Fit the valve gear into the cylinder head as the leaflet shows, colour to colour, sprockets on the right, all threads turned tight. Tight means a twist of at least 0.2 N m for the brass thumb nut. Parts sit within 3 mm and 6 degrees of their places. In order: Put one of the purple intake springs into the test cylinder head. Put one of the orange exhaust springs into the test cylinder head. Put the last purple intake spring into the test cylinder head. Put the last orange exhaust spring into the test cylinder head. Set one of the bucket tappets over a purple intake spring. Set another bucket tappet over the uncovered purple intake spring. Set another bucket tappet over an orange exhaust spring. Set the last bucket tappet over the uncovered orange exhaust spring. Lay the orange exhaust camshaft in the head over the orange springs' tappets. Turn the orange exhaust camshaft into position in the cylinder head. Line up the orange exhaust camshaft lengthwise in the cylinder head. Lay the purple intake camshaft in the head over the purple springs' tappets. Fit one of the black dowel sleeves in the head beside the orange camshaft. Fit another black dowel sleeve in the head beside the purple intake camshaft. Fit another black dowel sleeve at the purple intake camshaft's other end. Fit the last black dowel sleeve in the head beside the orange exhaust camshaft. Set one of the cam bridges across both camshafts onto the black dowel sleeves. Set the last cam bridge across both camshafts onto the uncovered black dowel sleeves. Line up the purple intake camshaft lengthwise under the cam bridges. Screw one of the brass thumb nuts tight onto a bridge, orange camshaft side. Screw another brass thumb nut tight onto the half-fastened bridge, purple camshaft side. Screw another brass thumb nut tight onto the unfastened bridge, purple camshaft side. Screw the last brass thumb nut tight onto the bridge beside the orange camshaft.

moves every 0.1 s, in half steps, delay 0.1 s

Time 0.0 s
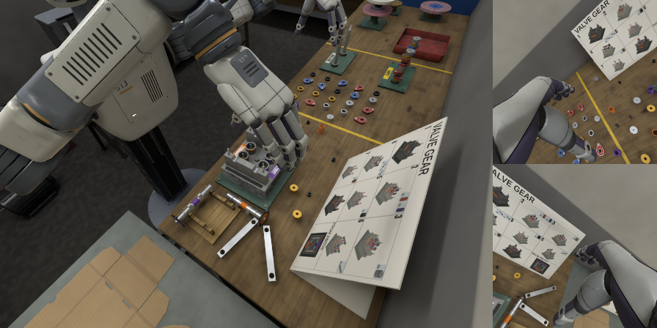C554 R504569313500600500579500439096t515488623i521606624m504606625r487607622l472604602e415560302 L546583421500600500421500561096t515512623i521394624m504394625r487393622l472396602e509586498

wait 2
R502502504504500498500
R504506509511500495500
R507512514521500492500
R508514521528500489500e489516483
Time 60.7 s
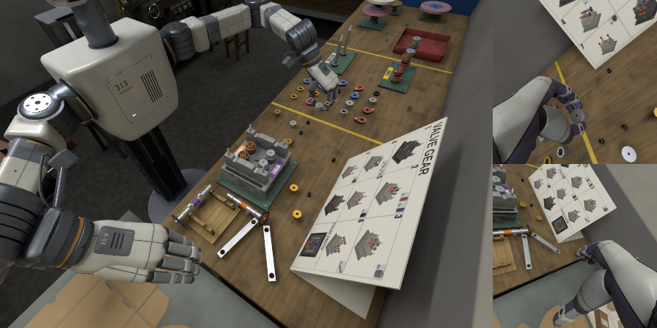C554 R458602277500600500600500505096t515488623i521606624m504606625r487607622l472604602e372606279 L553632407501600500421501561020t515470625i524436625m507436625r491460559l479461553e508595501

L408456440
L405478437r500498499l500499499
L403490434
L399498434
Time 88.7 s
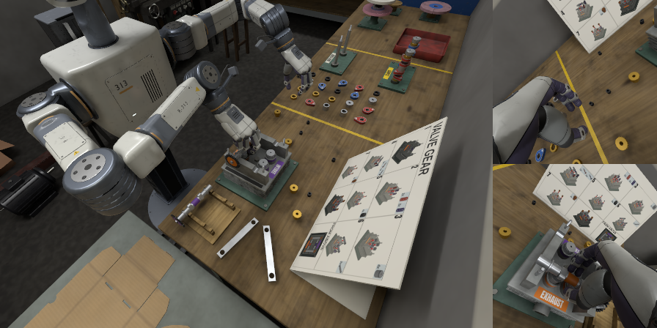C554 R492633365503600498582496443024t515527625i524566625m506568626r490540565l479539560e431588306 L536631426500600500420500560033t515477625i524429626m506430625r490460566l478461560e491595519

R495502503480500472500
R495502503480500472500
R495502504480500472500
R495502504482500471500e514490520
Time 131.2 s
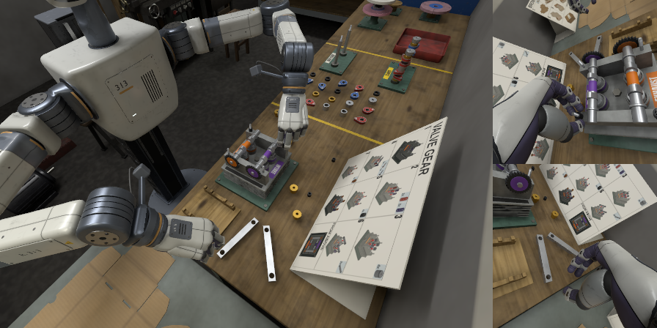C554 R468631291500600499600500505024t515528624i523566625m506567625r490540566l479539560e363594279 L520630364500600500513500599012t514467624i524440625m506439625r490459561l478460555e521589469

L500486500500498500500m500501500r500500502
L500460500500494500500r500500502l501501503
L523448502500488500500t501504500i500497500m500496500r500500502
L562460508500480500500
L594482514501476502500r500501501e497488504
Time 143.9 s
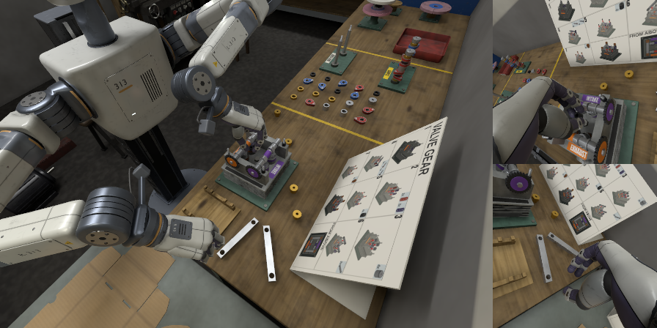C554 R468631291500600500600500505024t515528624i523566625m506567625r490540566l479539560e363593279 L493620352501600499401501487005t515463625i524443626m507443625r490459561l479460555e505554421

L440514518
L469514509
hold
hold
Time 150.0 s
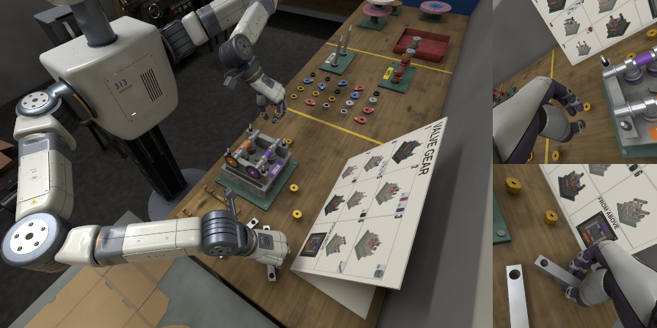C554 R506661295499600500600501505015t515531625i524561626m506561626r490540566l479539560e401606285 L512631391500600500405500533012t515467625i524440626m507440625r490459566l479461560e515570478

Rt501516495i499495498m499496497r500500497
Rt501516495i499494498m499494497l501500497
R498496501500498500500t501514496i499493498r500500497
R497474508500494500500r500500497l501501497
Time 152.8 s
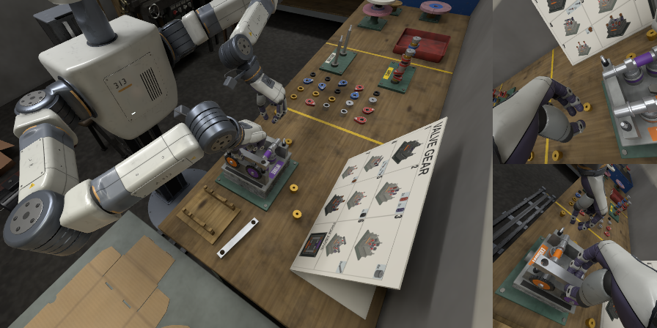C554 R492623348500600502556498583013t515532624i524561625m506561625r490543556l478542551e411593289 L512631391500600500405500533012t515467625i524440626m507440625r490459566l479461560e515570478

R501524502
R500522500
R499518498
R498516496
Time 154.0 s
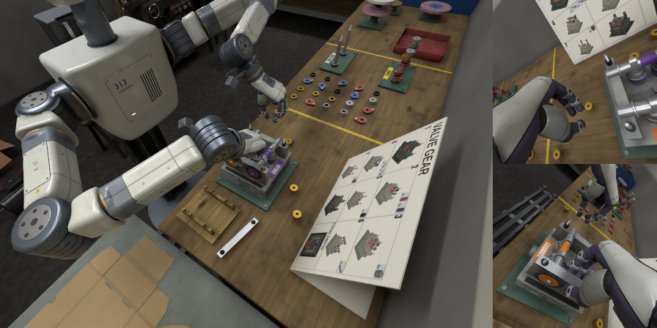C554 R492630348500600502556498583014t515532624i523561625m506561625r490543556l478542551e410598289 L514631393500600500404500529012t515467625i524440626m507440625r490459566l479461560e515570479

R500462500500514500500t500496500i500504500m500504500 L546498567500472500500
R499456494500526500500t500494500i500506499m500506499r500499502l500499501 L548500570500470500500
R497464486500534500500r500496503l500500503 L547500568500470500500
R495478471500538500500m500503500r500499505l500499504 L539500557500476500500
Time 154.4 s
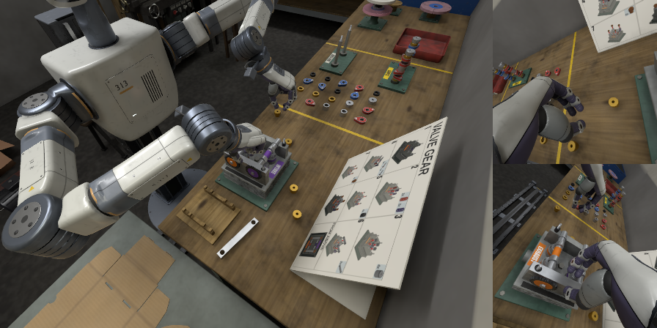C554 R492623348500600502567499575024t515527624i524566625m506566625r490542557l478541552e409595288 L523631407500600499401500510012t515467625i524440626m507440625r490459566l479461560e511576491

R493492459500538500500t500499500r500499503 L528500540502482499500e487512528
R493498450500538500500r500501505l501498504 L515500522502490499500e492500515
R492500448498540501500r500499505
R492500451498540501500l501499503
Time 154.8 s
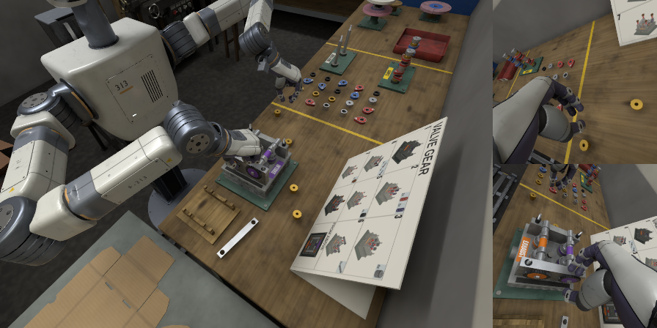C554 R491621340501600502582499557028t515525624i524568625m506568625r490541561l478540556e402592285 L528631414500600500400500500012t515467625i524440626m507440625r490459566l479461560e508579498

R492500453500538500500r500500502e466480490
R493500450500538500500r500500501l500500502e466484490
R493500450498538501500r500500501l500500501
R492504453498540501500
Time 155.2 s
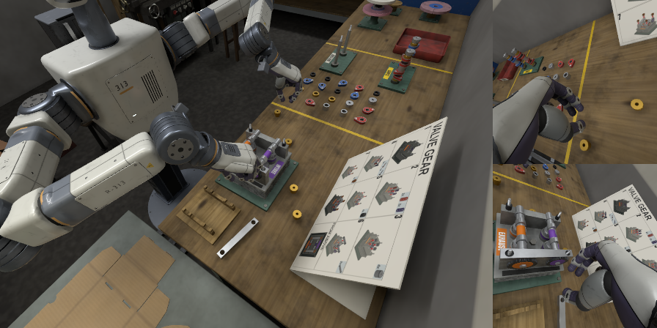C554 R489621329501600501596499528028t515525624i524568625m506568625r490540566l479539559e395589283 L528631414500600500400500499012t515467625i524440626m507440625r490459566l479461560e508579498

R492510455498540501500
R494516461500538500500
R494524465500538500500
R497534470498538501500
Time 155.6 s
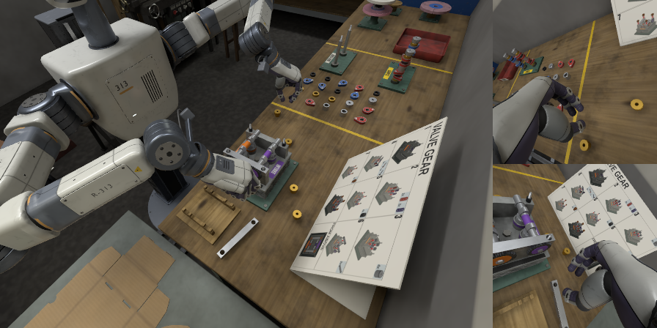C554 R488624320501600501600499501028t515525624i524568625m506568625r490540566l479539560e390588282 L528631414500600500400500499012t515467625i524440626m507440625r490459566l479461560e508579498

R497542475498540501500
R498544477500538500500e503504501
R496544478500538500500
R495544476500540500500
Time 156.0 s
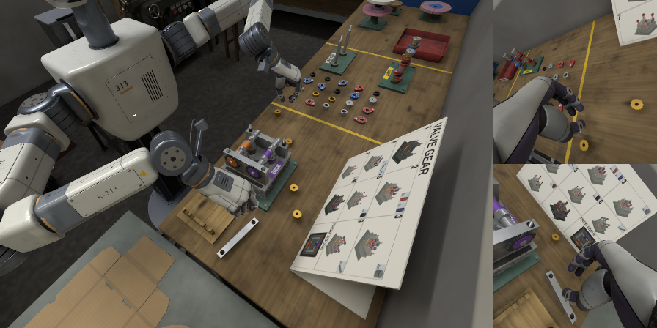C554 R487631315500600500597500476028t515525624i524568625m506568625r490540566l479539560e390590281 L528631414500600500400500499012t515467625i524440626m507440625r490459566l479461560e508579497

R496546478498540501500
R498544477499538503500
R498544477501538502500
R498544477500538500500
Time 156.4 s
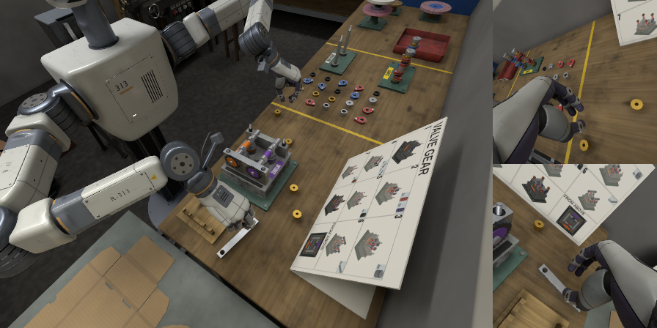C554 R486641310500600500585500448028t515525624i524568625m506568625r490540566l479539560e391592281 L528631414500600500400500499012t515467625i524440626m507440625r490459566l479461560e508579497

R496544478498536501500
R497546484498528501500
R499544489500518500500
R500528496500508500500
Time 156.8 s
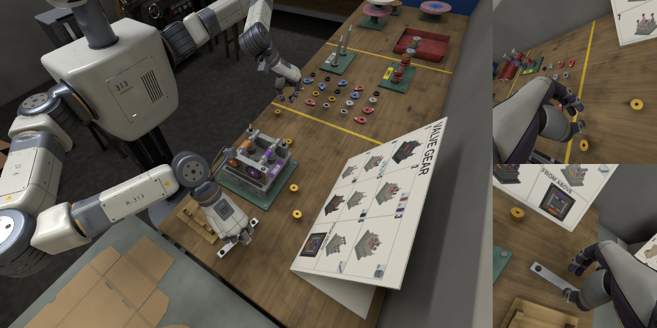C554 R486651306500600500571500429028t515525624i524568625m506568625r490540566l479539560e394597282 L528631414500600500400500499012t515467625i524440626m507440625r490459566l479461560e508579497

R499510498
hold
hold
R500516500e500502500
R499534498e497508499
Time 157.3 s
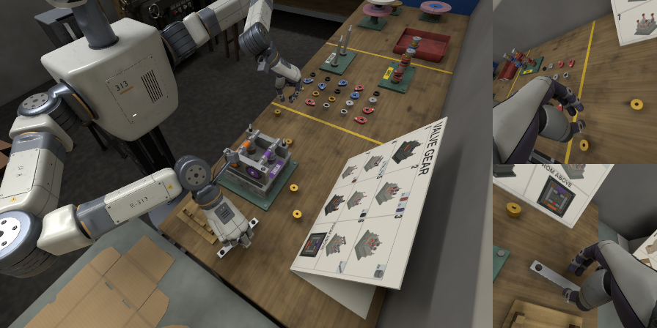C554 R485653305500600500569500428028t515525624i524568625m506568625r490540566l479539560e395599282 L528631414500600500400500499012t515467625i524440626m507440625r490459566l479461560e508579497

R497542499
R498534501
R500520500
R500508500
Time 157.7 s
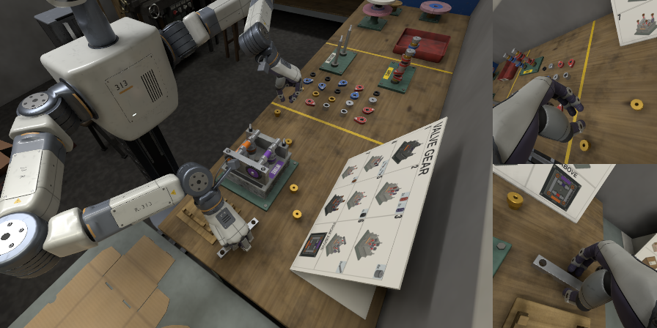C554 R485660305499600500569501428028t515525624i524568625m506568625r490540566l479539560e395601283 L528631414500600500400500499012t515467625i524440626m507440625r490459566l479461560e508579497

hold
Rt500505500i500496500m500495500
hold
Ri500496500m500495500
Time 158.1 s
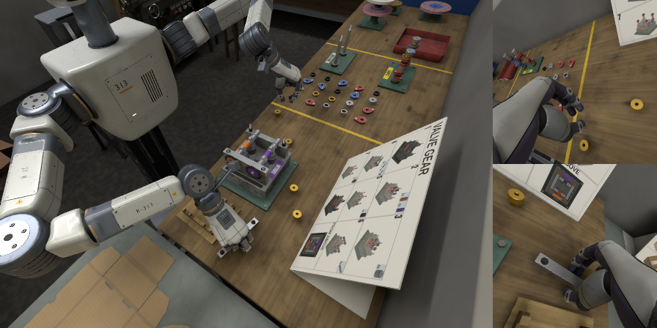C554 R485661305500600500570500428026t515526624i524567625m506567625r490540566l479539560e395602283 L528631414500600500400500499012t515467625i524440626m507440625r490459566l479461560e508579497

Rt500504500i500496500m500495500
Rt500504500i500496500m500495500
Ri500496500m500495500
Rt500501500i500499500m500499500
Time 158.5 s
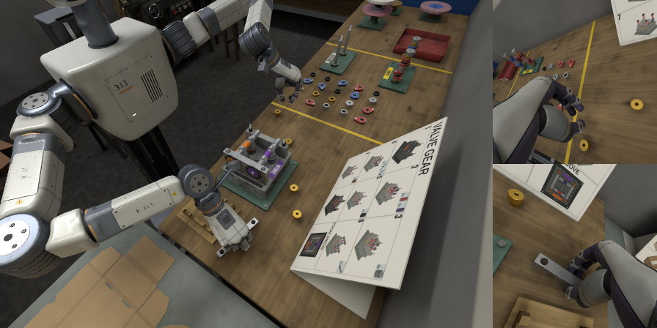C554 R485661305500600500570500428016t515531625i524562625m506562626r490540566l479539560e395602283 L528631414500600500400500499012t515467625i524440626m507440625r490459566l479461560e508579497

Rt500506498i500498499m500497498r500500499l500500499
Rt501512496i499496498m500495497r500500497l500500497
Rt501515495i499494498m500493497l501500497
R500496500r500500497
R502476504500494500500r500500497l501501498
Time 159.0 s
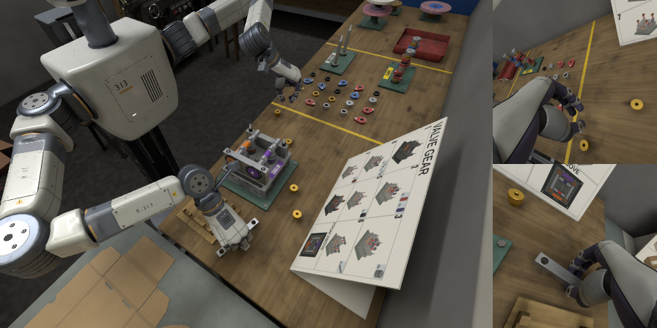C554 R485661305499600500570501428013t516533624i524561625m506561625r490540563l479539557e395602283 L528631414500600500400500499012t515467625i524440626m507440625r490459566l479461560e508579497

R504452507500486500500i499493498m499492497l501501498
R505434511500474500500r500500497l500500498
R505426515500466500500r500500497l500500498e484462494 Le500502500
R506424517500462500500e485458496
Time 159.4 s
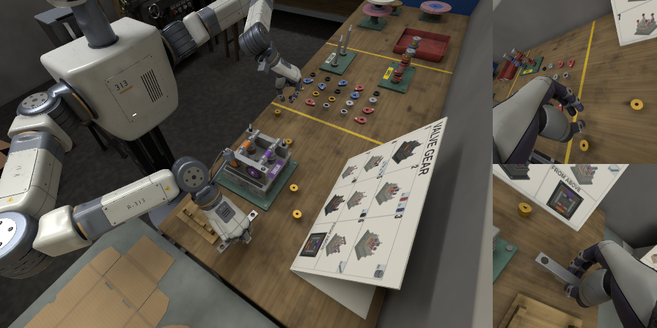C554 R486651307499600500578501438013t516533624i524561625m506561626r490540560l479540554e394598282 L528631414500600500400500499012t515467625i524440626m507440625r490459566l479461560e508579497

R507422519500462500500r500501497l500501498
R507424519502462499500
R507424519502462499500
R506424517500462500500r499501499l500501499
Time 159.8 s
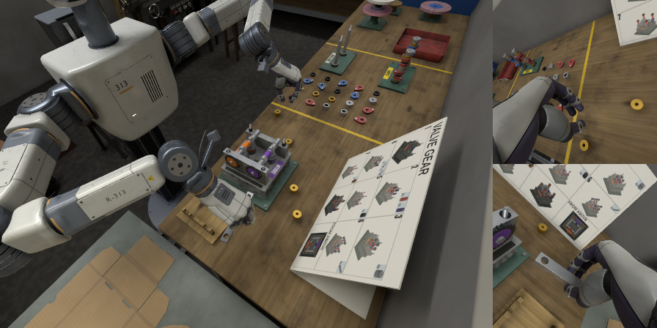C554 R487636311500600500592500461013t515533624i524561625m506560626r491541557l479541552e391591281 L528631414500600500400500499012t515467625i524440626m507440625r490459566l479461560e508579497

R507426519500462500500
R509436527500462500500
R510446535500462500500r500502499e512480505
R516460546500460500500e522480509
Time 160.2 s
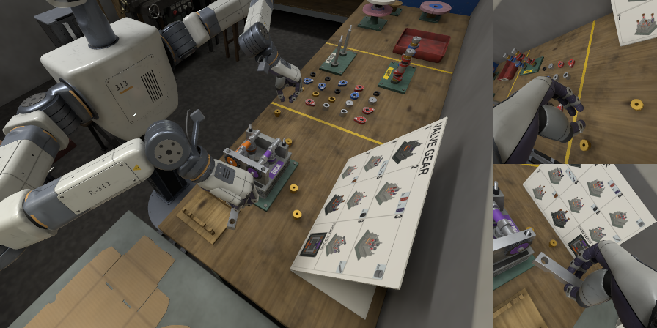C554 R489621316499600500599500488013t516533624i524561625m506560626r490542556l478542551e390586282 L528631414500600500400500499012t515467625i524440626m507440625r490459566l479461560e508579497

R520474555500462500500
R523488565500462500500
R525496570500462500500
R525500574500460500500
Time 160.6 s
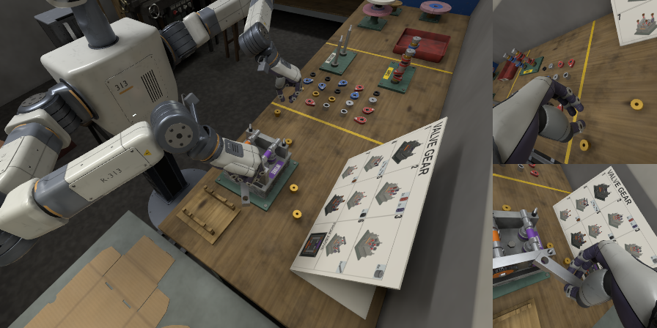C554 R493617327500600499599501515013t515533624i524561625m506560626r490543556l478542551e397584284 L528631414500600500400500499012t515467625i524440626m507440625r490459566l479461560e508579497

R525500574502462499500
R525502574502462499500
R524502573500462500500
R524502573500462500500e552504528
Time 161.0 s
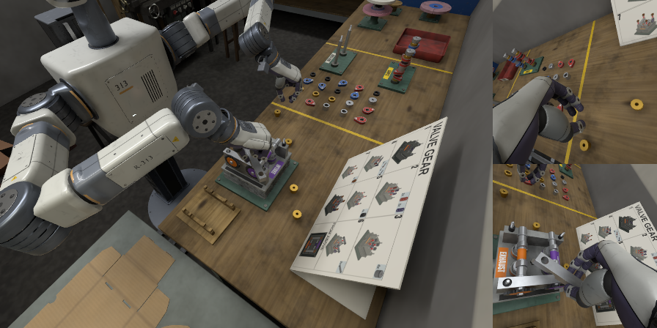C554 R498617343500600499591500542013t515533624i524561625m506560626r490543556l478542551e407586288 L528631414500600500400500499012t515467625i524440626m507440625r490459566l479461560e508579497

R524504573500462500500e557504535
R524506573500462500500e559508538 L500500500
R524508573500462500500e558514541
R526508572502462499500e557514543
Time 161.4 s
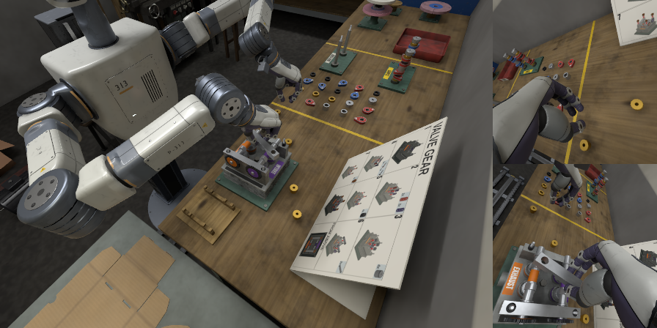C554 R503618358500600499576501565013t515533624i524561625m506560626r490543556l478542551e419587295 L528631414500600500400500499012t515467625i524440626m507440625r490459566l479461560e508579497

R525510570502464499500e553512545
R519514557500470500500
R512520539500480500500
R505514520
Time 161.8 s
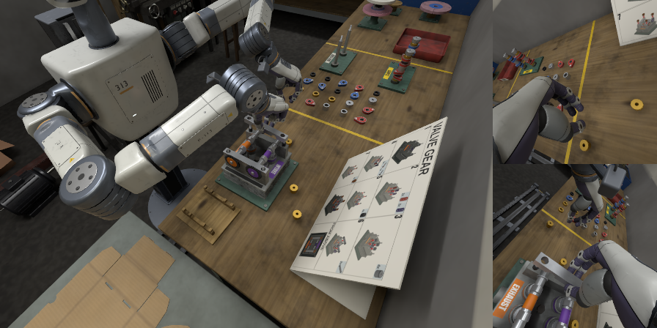C554 R508620371500600499559501581013t515533624i524561625m506560626r490543556l478542551e430589304 L528631414500600500400500499012t515467625i524440626m507440625r490459566l479461560e508579497

hold
R499500498500500500500t500513496
hold
R500498500
